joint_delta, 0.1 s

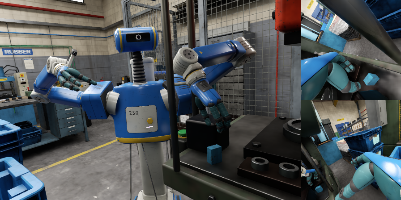R joints -22 101 64 136 -64 42 -95, 386 -140 276, 8 87 -49, 100 -8 2, 96, tips 15 -12 123, 21 106 124, 4 106 125. L joints -46 133 69 121 88 -89 75, 465 277 126, -13 23 -97, -92 -39 3, 46, tips 15 -17 124, 21 -77 125, 4 -77 125. Torso joints 458. Base. Camera 1012 153 309, -98 -11 -17, -10 99 -9

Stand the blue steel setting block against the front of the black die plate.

R499500499502498498501500 L468539510505486471537501t500501500i500500500m500499500 T501
